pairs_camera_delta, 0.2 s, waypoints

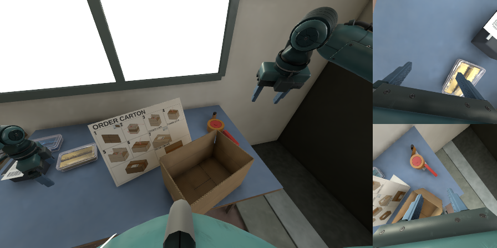R 266 -86 451, 6 49 87, 98 12 -13, 60. L -551 193 543, 0 76 65, -58 -53 62, 110. Base. Head -2 41. Camera 619, 0 -75 -66

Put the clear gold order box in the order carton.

R: position x=+0 y=+0 z=+0 | base forward=-6 left=+32 turn_left=-2.3
